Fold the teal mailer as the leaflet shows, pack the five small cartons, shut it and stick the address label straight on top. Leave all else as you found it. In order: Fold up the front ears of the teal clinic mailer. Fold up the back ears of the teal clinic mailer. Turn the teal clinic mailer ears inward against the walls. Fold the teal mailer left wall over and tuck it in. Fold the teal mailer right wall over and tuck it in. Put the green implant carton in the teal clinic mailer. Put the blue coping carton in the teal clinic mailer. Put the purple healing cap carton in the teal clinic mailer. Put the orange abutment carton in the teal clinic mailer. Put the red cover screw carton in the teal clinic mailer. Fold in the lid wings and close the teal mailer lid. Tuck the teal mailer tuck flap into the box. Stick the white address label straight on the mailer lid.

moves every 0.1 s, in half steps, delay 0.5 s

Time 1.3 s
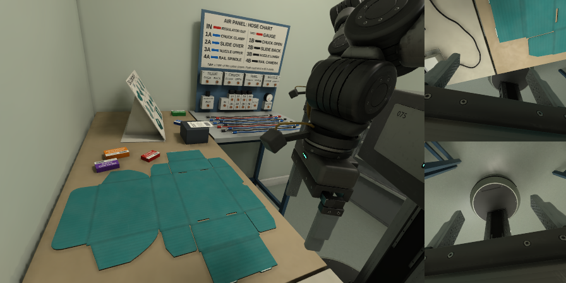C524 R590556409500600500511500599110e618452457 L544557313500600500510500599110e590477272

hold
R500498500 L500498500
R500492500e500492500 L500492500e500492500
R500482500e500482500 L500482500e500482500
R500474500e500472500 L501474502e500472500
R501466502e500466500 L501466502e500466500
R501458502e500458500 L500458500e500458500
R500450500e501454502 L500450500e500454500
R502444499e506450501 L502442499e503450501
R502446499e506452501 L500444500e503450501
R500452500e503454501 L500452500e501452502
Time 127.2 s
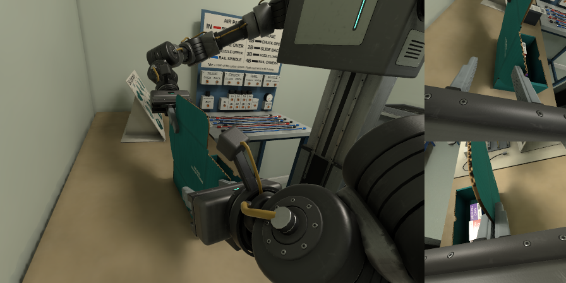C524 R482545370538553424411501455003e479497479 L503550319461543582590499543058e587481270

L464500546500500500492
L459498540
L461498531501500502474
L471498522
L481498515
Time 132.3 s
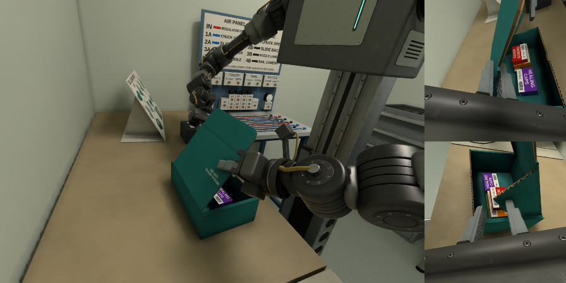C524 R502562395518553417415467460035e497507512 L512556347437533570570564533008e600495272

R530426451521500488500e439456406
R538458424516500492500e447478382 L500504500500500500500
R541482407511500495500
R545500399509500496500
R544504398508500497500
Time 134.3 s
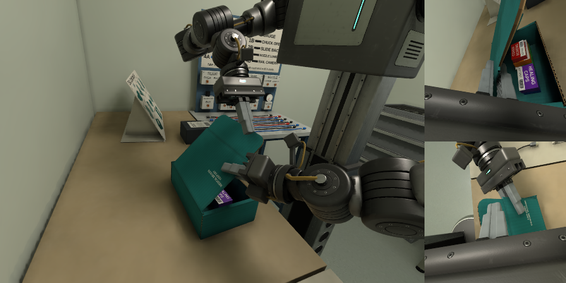C524 R524535351528576442410500457000e479491446 L513558348434530569564571530008e602498273

hold
hold
R512514507500496500500 L502504499500500500500
R523528513500492500500 L502504499499500503500
R529538514e510522508
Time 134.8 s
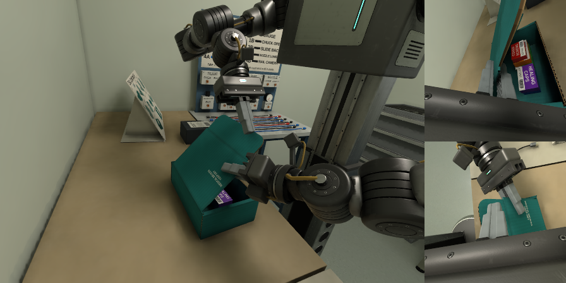C524 R525535351528576442410500457000e479491446 L513558348434530569564571530008e602498273

R525540512
R522546512
R519550511
R516552509499500506500 L498498501500498500500
R512550507495500511500 L500498500499498503500
R505548504495500513500 L501498502501500504500
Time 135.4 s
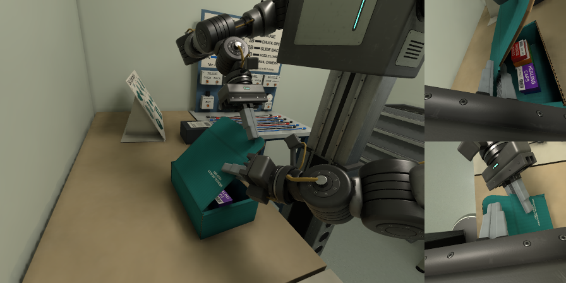C524 R530542354530576442411500454000e481495448 L514558348434529569563572529008e602498273

R497546499494500516500 L501498502501500504500
R491542497494500516500 L501498502502500506500
R489542495496500515500 L502502503500500507500
R487540495495500513500 L505504504498500511500
R487538495496500512500 L506506506496500512500
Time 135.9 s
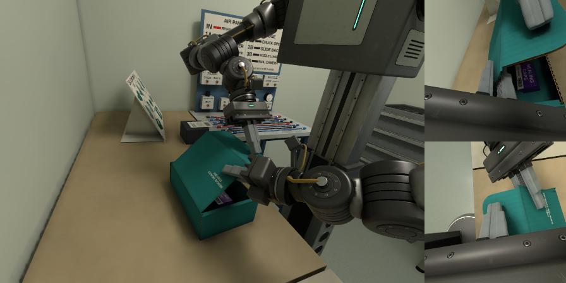C524 R532553355524576439411492455000e485504451 L514559348433530568561574527008e602498273

R489534495497500509500 L509508506496500515500
R492532498497500509500 L510512508494500516500
R494532499 L513516508493500519500
R497532499 L513518508492500520500e503522512
R500532500499502503500 L513520508490502521500
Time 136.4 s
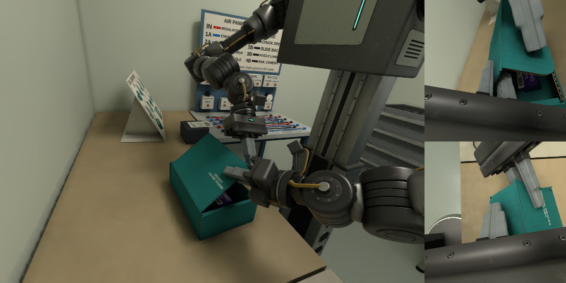C524 R530560354516575436413480455000e489510455 L515561348431527567556579525008e604501274

R504530502 L513520508490502521500
R505526504502502499500 L513520508490502521500
R506516508504500495500 L512520507492502517500
R509484535511502488500 L511514505495502511500
R505448562521502481500e457450507
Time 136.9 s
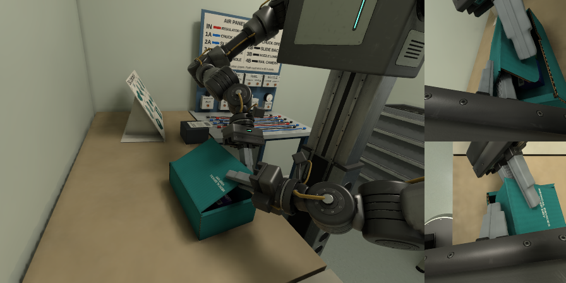C524 R529567354514574434414476455000e492515457 L517565349427521565541589519008e605506277

R477428566526502478500e439422503
R445434551527502479500e438414498
R425476524519500485500e460442505
R420514503
R445526496
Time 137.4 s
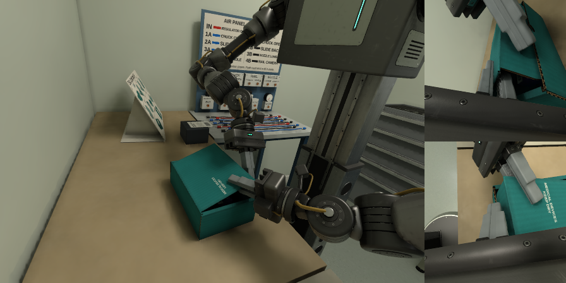C524 R532567360519577439412485454000e490513459 L518568350425515564530595513008e606510280

hold
hold
hold
hold
R499500498 L502504499500500500510
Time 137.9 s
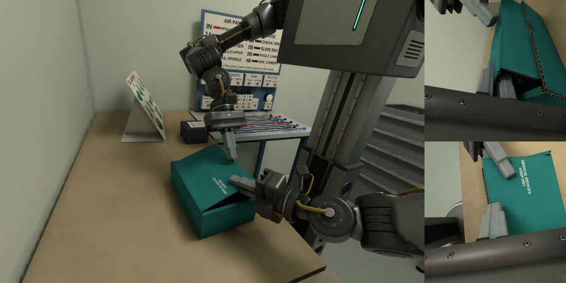C524 R516562366527582449411500454000e482502461 L519568350425515564530595513008e606510280

hold
hold
hold
hold
hold
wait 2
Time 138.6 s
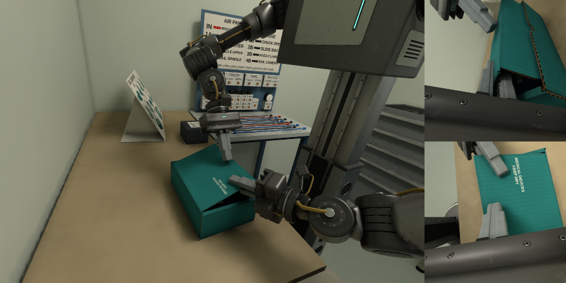C524 R516562366527582449411500454000e482501461 L519568350425515564530595513008e606510280

L500496493502498499512
L503488479505494497500
L514486459507494496500
L528490438
L539496425502496496500
L544500419500492493500
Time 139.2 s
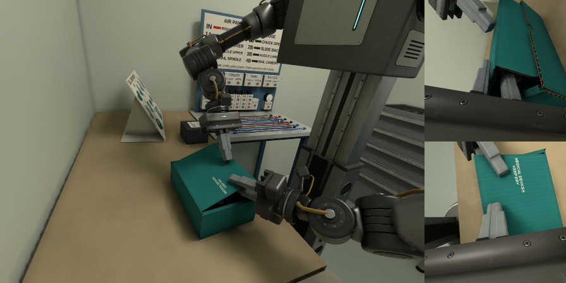C524 R516562366527582449411500454000e482501461 L519568350425515564530595513025e606510280

L548502424500486483500e550458471
L552506424501476473500e555450470
L543506439501476473500e549458476
L525504469
L507500493499496496500
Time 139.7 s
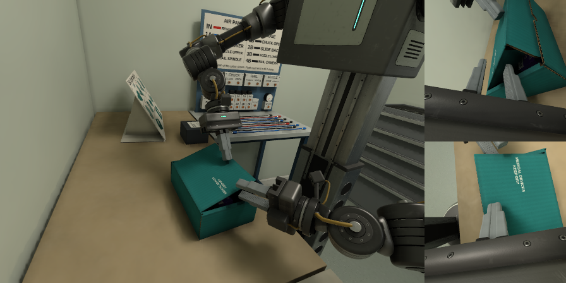C524 R516562366527582449411500454000e482501461 L524566337423516561533593517030e616504275

hold
L497500499
hold
hold
hold
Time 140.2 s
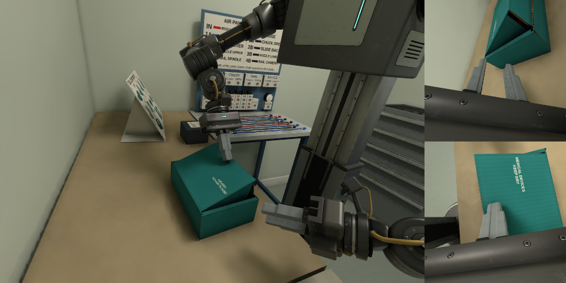C524 R516562366527582449411500454000e482501461 L534567323418529550544587523030e625496270

L499500503
hold
hold
hold
R501514502 L502494496501496497500
R504528502 L504488492498492494500
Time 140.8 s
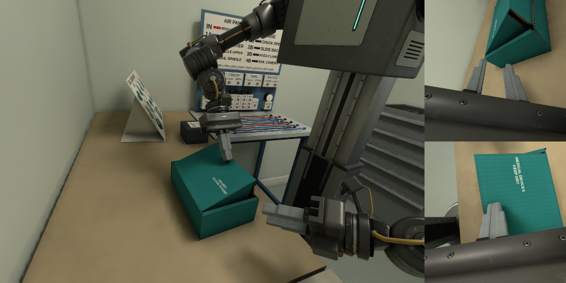C524 R516562366527582449411500454000e482501461 L533567323418529550544587523030e625496270

R504538502 L508484490497490492500
R502538503 L508486490496492491500
R502538503 L506486491497492492500
R502536503 L504486492497490492500
R502528503 L506486491497490492500
R501518502 L506486491497490492500
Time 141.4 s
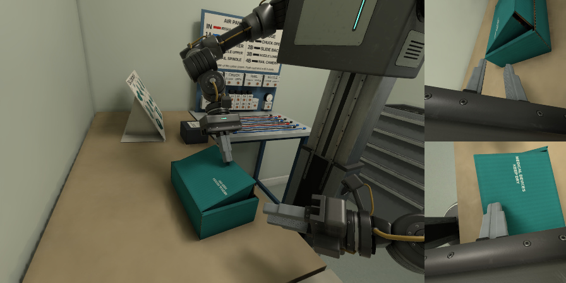C524 R517566366527582449411500454000e483504461 L534565323417532546546585524030e626494269

R501514502 L508486490497492492500
R503512501 L506486491497492492500
L506484491497490492500
R499498503 L506486491496490491500
R492460510 L509486492496490491500
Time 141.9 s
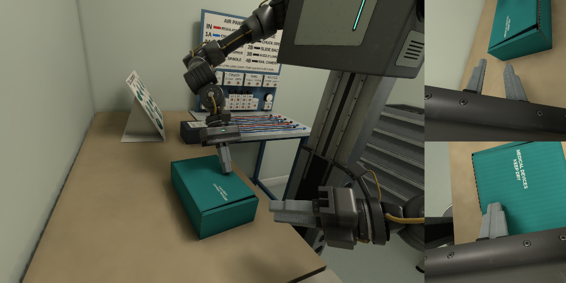C524 R518573367527582449411500454000e486508462 L536562320416538540550583525030e630490268

R482424524 L507486493497492492500
R463418549e462444547 L508484490496490493500
R448438576e465444577 L506484491496490493500
R438452590 L507486493497490492500
R441458588 L507486496497492492500
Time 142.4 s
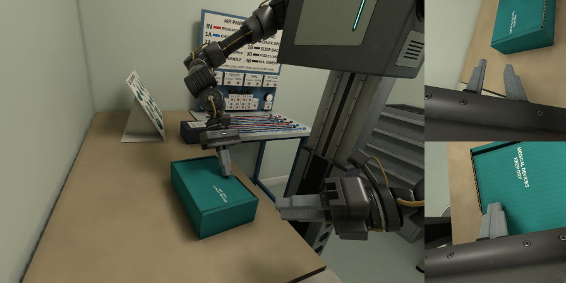C524 R517573368527582449411500454000e485508463 L538559318417546531554580527030e633486266

R462472557
L502496496499498498500
hold
hold
L500500500
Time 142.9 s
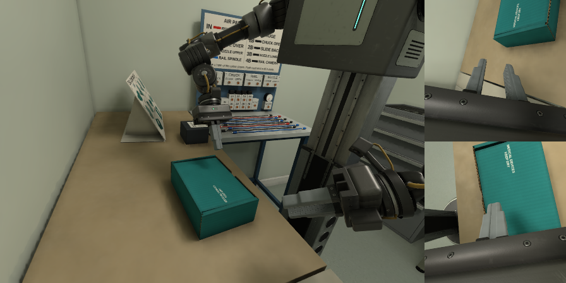C524 R506557385526582449411500454000e478495481 L539555316418552523557577530030e635482266

R499500503 B497500498
B486500491
B471500482
B457501475
L510494508 B448501469
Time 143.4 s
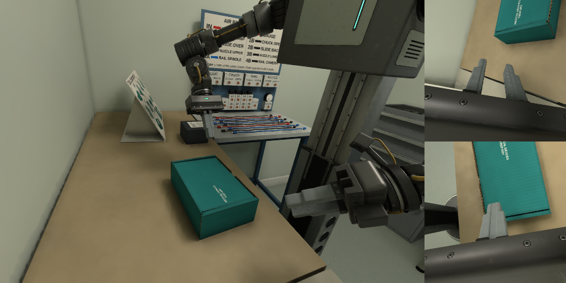C524 R504556387527582449411500454000e478494484 L540555315418553522557577530030e636482265

R509494506 B442501465
B440502464
B443502464
B454501471
B465500480
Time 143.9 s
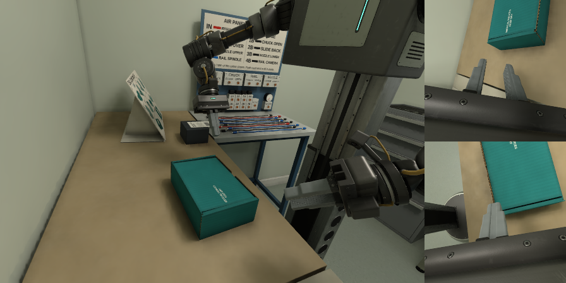C524 R513556400524582448409501460000e498493500 L545555325420553527559576526030e638482270

B479500487
R494504494 L494504494
hold
hold
hold
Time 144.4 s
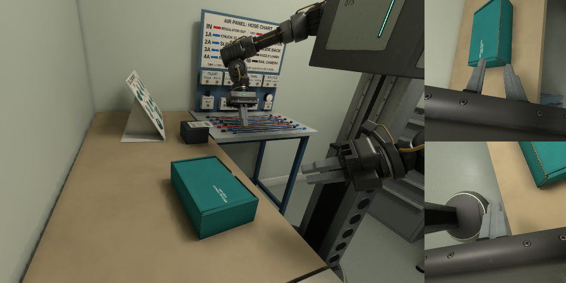C524 R540555424516582445404500471000e532493522 L562554346423552537561577518030e646482278

hold
hold
hold
L499500498
hold
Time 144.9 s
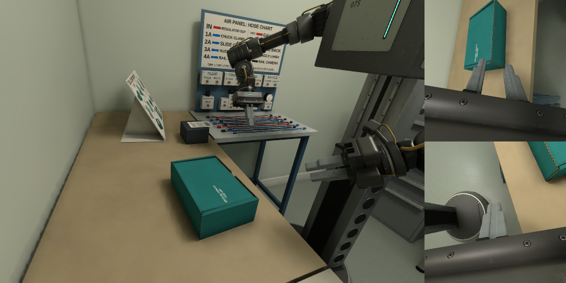C524 R541556424516582445404501472000e535494524 L561555346424553538562577518030e646482279

L500500500
hold
R481516501498504516526 L484502501503498493470
R437552499496510544500 L447508500510496479500
R404580507497514567500 L412512499515494468500
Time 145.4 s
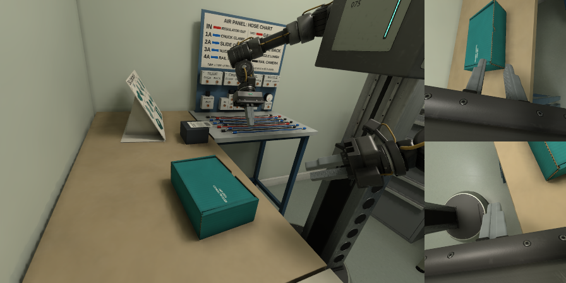C524 R541556425516582445404500472000e535494524 L562555347424553538562577518030e646482279

R398586521503514575500 L400512498516492463500
R413578535512510571500 L398512499516492460500
R435568544518506563500 L401512497515492458500
R454554546521500556500e536534517 L404510497516492460500e383484531
R468546541521496549500 L404510497516492460500
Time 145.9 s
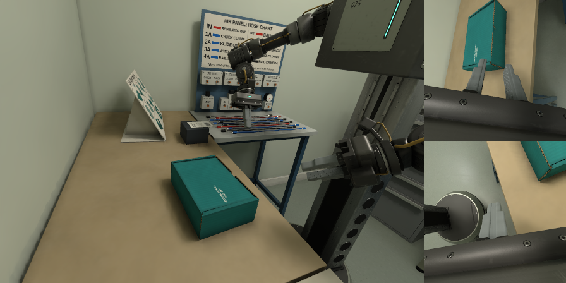C524 R531564425494582443405477477017e539499526 L554556347429559539569568523009e638482279

R472534538521494546500 L402512498516492460500
R475520534519492545500 L401512499516492460500
R475504534515490548500 L401510499516492460500
R475488534513490552500 L403510500516492460500
R475468538509490557500 L421508500512492468500e391486593
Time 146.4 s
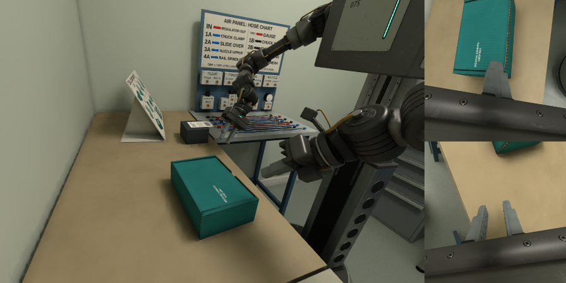C524 R516579434452575454428437473026e549510531 L529559346449573545585538536000e612479286

R478450546505492562500 L454502500507494481500
R484432562500496560500
R496416580491498559500
R509416600481498547500e539488568
R521440616469496521500e537462591
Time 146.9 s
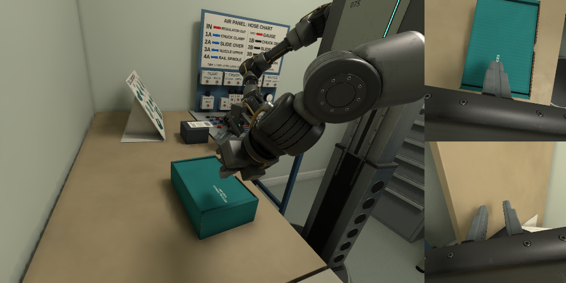C524 R510579442429556457460418459026e553514531 L505562347471579554589502545000e583478305

R529472628460498491500e536442604
R533504635458504466500e537430605
R533516613466506460500 L498500501
R520510561482504476500
hold
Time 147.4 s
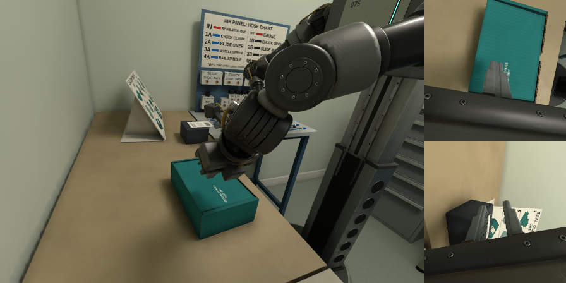C524 R510562462415521451496406467026e562513545 L504561346473580554589500546000e580477308

hold
hold
hold
R501500502
L504498502
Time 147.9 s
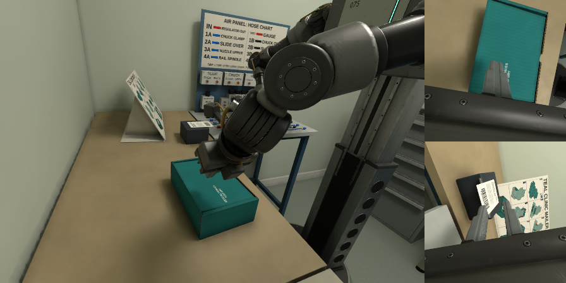C524 R516564483419527448475404490026e568501561 L504561347473580553589500546000e580477308

R501500502 L504498502
R501500502
hold
hold
hold
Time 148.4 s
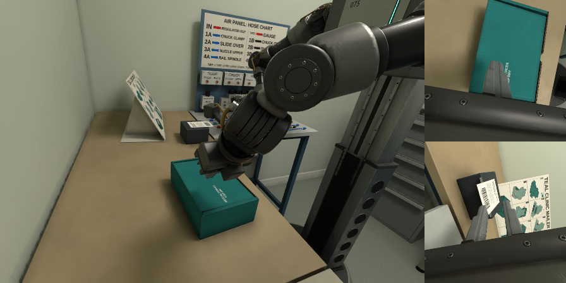C524 R515564483419527448475404490026e568502561 L504561346473580553589500546000e580477308

R486522493
R473546485
R459558479
R454550478
R445532476
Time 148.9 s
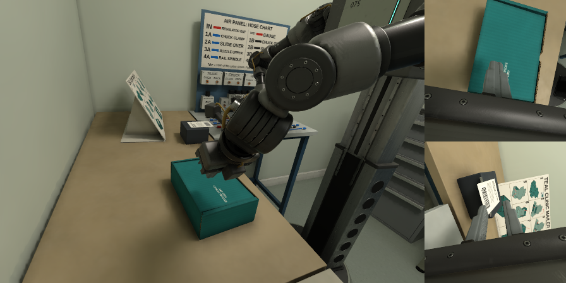C524 R516564483419527448475404490026e568501561 L504561346473580553589500546000e581477308

R443518476e470506467
R460506484
hold
hold
R501498502500500500474
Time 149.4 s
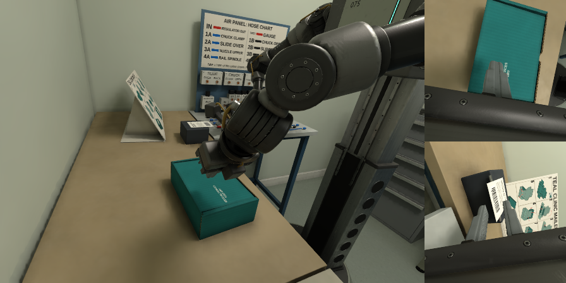C524 R506575479419526448475404490026e565509552 L504561347473580553589500546000e581477307

hold
hold
hold
hold
R500508500502500496500
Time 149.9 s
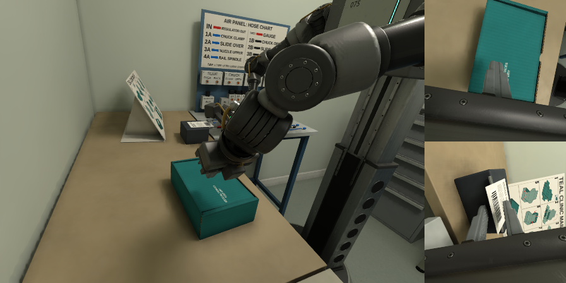C524 R501576477419527448475404490026e562509550 L504561346473580553589500546000e581477308

hold
R500504500
R500494500
R500476500
R502454499
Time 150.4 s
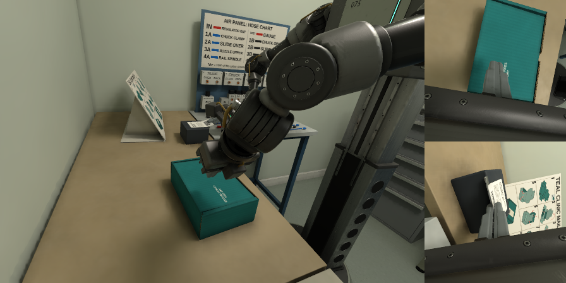C524 R501574477418525448476403491000e562508550 L504561346472580553589500546000e581477308

R503430493
R504420481
R506436448e481482496
R509466417500496500500e474512465
R511490398e474534443
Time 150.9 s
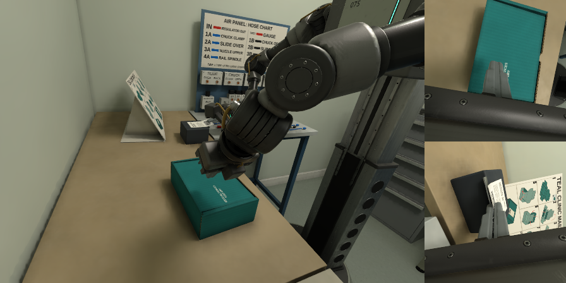C524 R500571477419527448475404490000e561505553 L504562346473580553589500546000e581477307

R510496397e477542434
R513500395498498501500e480544427
R514500396e480542424
R514500396500498500500
R512498396500498500500
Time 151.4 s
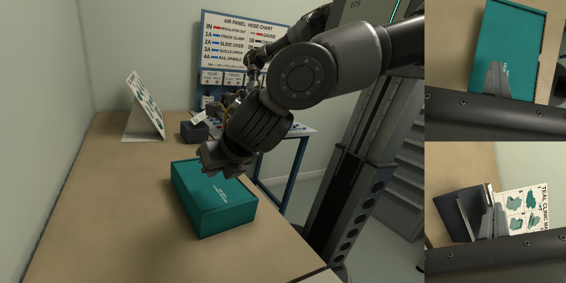C524 R502558465420527447474404489000e557503550 L504561347473580553589500546000e581477307

R512498396500496500500
R512500396e489530416
R514500396e490528410
R514500396500498500500e493524408
R513500397e498522412
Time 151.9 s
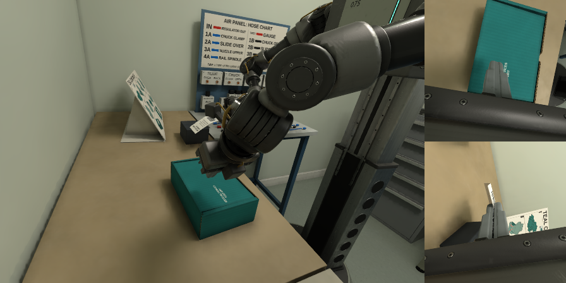C524 R505558437420527446475404489000e553514531 L504561347473580553589500546000e581477308

R512498396500496500500e500518411
R512498396e504516410
R513498395e508512408
R514500396502498499500e512510407
R514500396e513506409
